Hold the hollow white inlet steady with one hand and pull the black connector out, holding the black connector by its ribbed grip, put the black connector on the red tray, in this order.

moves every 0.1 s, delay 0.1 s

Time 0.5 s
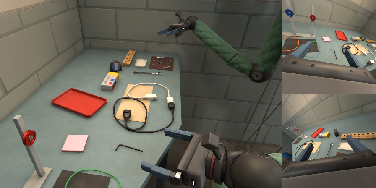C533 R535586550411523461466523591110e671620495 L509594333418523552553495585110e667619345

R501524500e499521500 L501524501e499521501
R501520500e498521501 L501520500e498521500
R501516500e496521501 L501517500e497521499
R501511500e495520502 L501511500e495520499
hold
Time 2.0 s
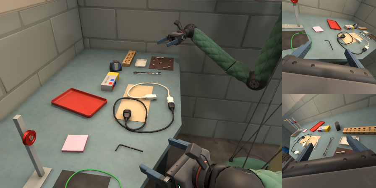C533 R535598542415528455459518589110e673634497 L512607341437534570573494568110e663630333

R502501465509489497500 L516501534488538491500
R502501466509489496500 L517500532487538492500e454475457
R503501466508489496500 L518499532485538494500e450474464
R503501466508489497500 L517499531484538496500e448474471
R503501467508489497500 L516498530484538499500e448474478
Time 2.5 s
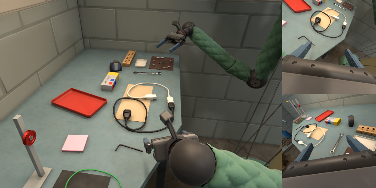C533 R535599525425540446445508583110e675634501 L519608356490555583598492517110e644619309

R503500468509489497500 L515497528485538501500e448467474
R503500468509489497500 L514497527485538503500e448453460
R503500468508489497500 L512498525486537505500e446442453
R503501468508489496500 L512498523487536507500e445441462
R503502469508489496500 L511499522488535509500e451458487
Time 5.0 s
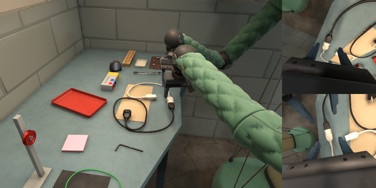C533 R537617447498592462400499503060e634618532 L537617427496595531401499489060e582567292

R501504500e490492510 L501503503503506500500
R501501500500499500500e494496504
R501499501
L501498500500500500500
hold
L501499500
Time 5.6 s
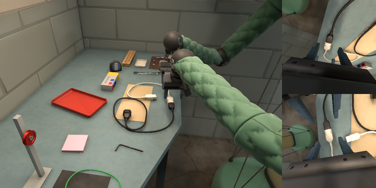C533 R537620446500593464400500499060e631615537 L537619428500593536400500499060e583568291

hold
hold
R502498501 L502498501
R502497501
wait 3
R501511498 L501505502
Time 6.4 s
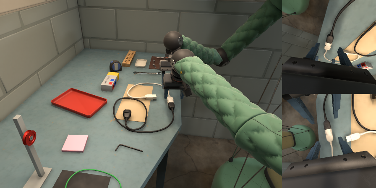C533 R538619446500593464400500499060e631615537 L538619428500593536400500499060e583568291

R501522496 L501512503
R501531494 L501522505
R501530494 L501527506
R501524495 L501525505
R501515497500500500460 L500520503
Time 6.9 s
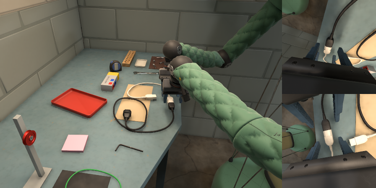C533 R537629444500593464400500499060e635617535 L538626429500593536400500499060e584572293

R501505499500500500460 L501513503
R501501500500500500460 L501508502
R501499500500500500460
L501500501
L501499501500500500460
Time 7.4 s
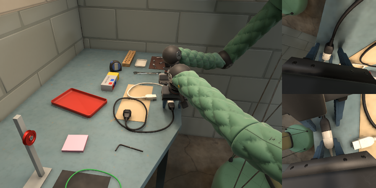C533 R538635443501593464400500499029e636618534 L538635431500593536400500499060e585574295

L501499501500500500460
L501498500500500500460
R501499501 L501498500500500500460
L501498500500500500472
hold
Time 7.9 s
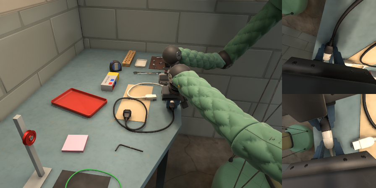C533 R538635443501593464400501499029e636618534 L538635431500593536400500499028e585575295

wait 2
L501498499
L501498497
L501498495
L501498492
L501498489
R500499504 L500498487
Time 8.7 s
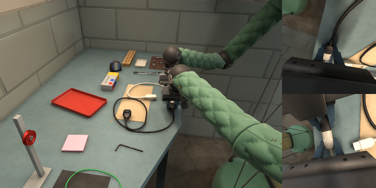C533 R538635442501593463400500499029e636618534 L538635430500593537400500500027e586574294

L500498485
L501498486
L502498489
L502499491
L501499493
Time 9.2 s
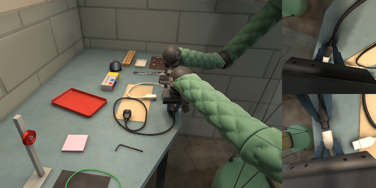C533 R538635443501593464400500499029e636618534 L538634424500593536400500499027e588572289

L501499495
hold
hold
hold
R501499501500500500531 L501494501
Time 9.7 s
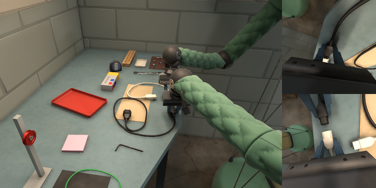C533 R538635443501593464400500499029e636618534 L538635421500593536400500499027e589572287

R501498501 L500489501
R501492501 L498479501
R501482502 L495471501
R501466504 L489465502500496500500
R500453505500500501500e480491503 L482463503500491500500
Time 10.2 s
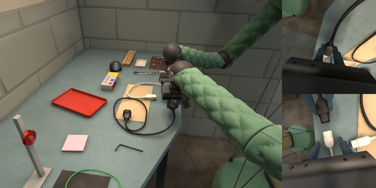C533 R538630443501593464400501499060e635617534 L536626421500593536400500499027e587569287

R500447506501501502500e476487506 L474465504500483500500
R500447506502502504500e470477518 L468470505500476500500
R499446507504503507500e469475520 L464476506500472500500
R497445509506504511500e471478514 L461479506499471501500
R498446508507505512500e474483505 L460484505499471501500
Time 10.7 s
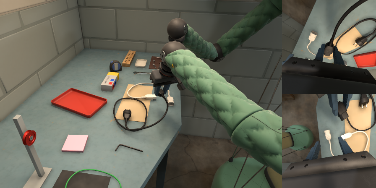C533 R537603446492595469400492503060e623609541 L520611424487593534407501462027e582566291

R498446507508505513500e473482503 L458486505500471501500
R498455506507504512500 L458491504500471500500
R498464505506503510500 L457494504500471500500e482503530
R499475504504502507500 L457496504499471501500
R500484503503501504500 L458498504499472501500
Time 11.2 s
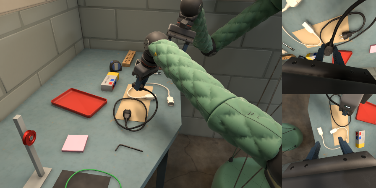C533 R535582449472594481404473508060e612601544 L499606426474594524435501424027e574568303

R501492501501501502500 L458500504500471501500
L458502503500471501500
R501499500 L459504503499471501500
L460505504499472500500e482501543
L459506504499471500500e482499546
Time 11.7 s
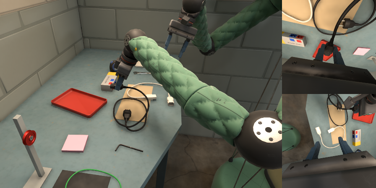C533 R535578450468593484405469508060e610599544 L477607428465594507481501402027e567570320

L460508503499472501500e483498547
L461511503500472501500e485498549
L461512502500471501500e485496552
L462514502500471501500e484493557
L465516503499472501500
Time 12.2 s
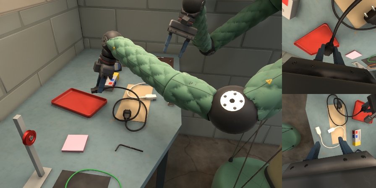C533 R535578450468593484405469508060e610599544 L455613430467594489534500406027e559569343

L468518502499471501500
L473517502500472501500
L480516500500474501500
L486514500500478500500
L492510499500484500500
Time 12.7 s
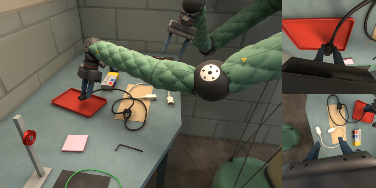C533 R535578450468593483405469508060e610599544 L438623432478594472578500437027e554564369

L497505499500491501500
L499502498500496501500
L501499499
hold
hold
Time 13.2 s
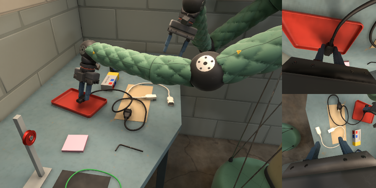C533 R535578450468593484405469508060e610599544 L436626432481593470585500447027e553561378

L501498499
hold
R501498498
R501498497
hold
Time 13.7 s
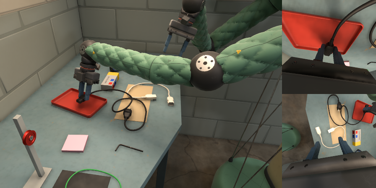C533 R535578450468593483405469508060e610599544 L436626432481593470585500447027e553561379

hold
hold
hold
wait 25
L502505499500499500500
L502512498
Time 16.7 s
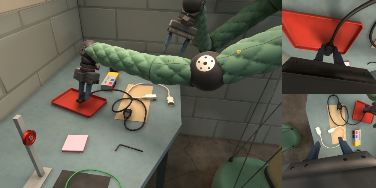C533 R535578450468593483405469508060e609599543 L436626432481593470585500447027e553561378

L502515498
L502514498500500501500
L502511499
R502498498 L502507499
hold
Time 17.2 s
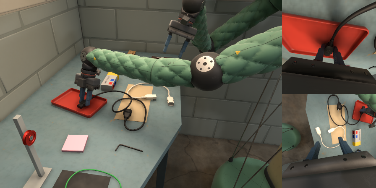C533 R535578450468593483405469508060e609599543 L436633432481593470585500447027e554563381

hold
hold
L502500498499500500540
L502500498499500500540
L502499499500500501536
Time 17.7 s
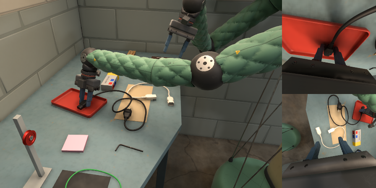C533 R535578450468593483405469508060e609599543 L437634432481593469585500447042e554563382

hold
hold
hold
R501499499 L502496499
L502493499
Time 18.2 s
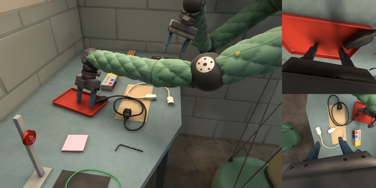C533 R535578450468593483405469508060e609599543 L437634432481593470585500447068e554563381

L502486500
L502477501e494486507
L503471502e494486502
L503470502502501502500
L502470503506502504500
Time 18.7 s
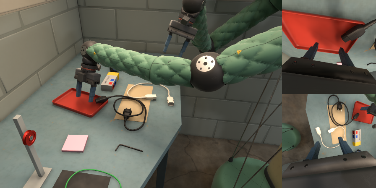C533 R535578450468593483405469508060e610599543 L437625433480593470585501447068e553561378

L501470505509504506500
L501471506511505508500
L502472508512506509500
L502473507512505509500
L502478506510504508500
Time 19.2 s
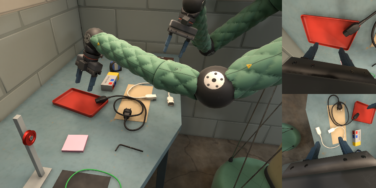C533 R535578450468593483405469508060e609600543 L437610436466593488579521442068e555566364

L502483505508503506500
L501488503506502504500
L501493502e500497500
L502498500501501501500
L501498499
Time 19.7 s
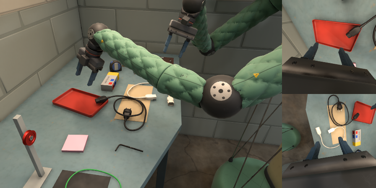C533 R535578450468593483405469508060e609599543 L438604439459591500574534442068e557569357

hold
hold
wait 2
L502498498
hold
L501498498
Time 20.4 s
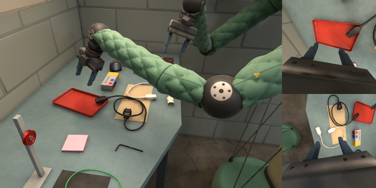C533 R535578450468593483405469508060e610599543 L438605438459591500574534442068e557569357

hold
hold
L505498499500505499500
L510499498498513498500
L517500496495525497500
L524501496493536496460
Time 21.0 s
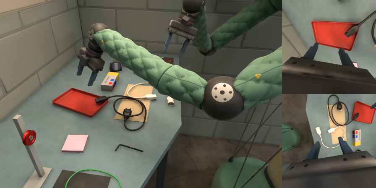C533 R535578450468593483405469508060e610599543 L439605438460592502570532436068e557569354

L527502494492542496500e501495476
L527504493491543497500e500493477
L526505492491543499500e500493478
L525506493491543500500e501494480
L524507493491542502500e501494481
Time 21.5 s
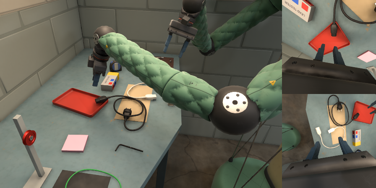C533 R535578450468593483405469508060e610599543 L452607435470594513510517402028e559568340

L524508493491542503500e502494481
L524510492492542504500e504495480
L523510492493543506500e505496480
L521512493495542507500e506498481
L519514495496542507500e506499484
